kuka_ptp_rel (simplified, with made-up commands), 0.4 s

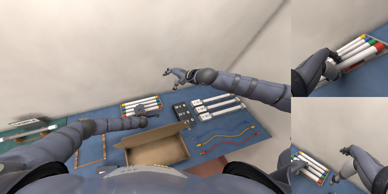R joints 71 58 -88 113 46 -34 53, 549 -140 1121, 13 29 -95, 89 39 24, 96, tips 15 -12 123, 21 106 124, 4 106 125, -13 107 122, -28 104 102. L joints 38 11 -95 68 -16 -67 118, 519 24 816, 29 -5 -96, -93 -27 -26, 22, tips 15 -28 124, 24 -65 125, 6 -65 125, -10 -43 56, -22 -41 51. Torso joints 894. Base. Head 0 56. Camera 122 0 1593, 57 0 -82, 0 -100 0

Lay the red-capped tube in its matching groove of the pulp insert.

L: PTP_REL {A1 -0.15, A2 -0.65, A3 0.08, A4 -0.80, A5 -0.11, A6 0.13, A7 0.02}
L: GRIP(24.6)
L: SET_thumb({thumb_x -1.4, thumb_y 13.9, thumb_z 3.2})
L: SET_index({index_x 0.8, index_y -8.0, index_z 1.8})
L: SET_middle({middle_x 0.3, middle_y -7.4, middle_z 1.9})
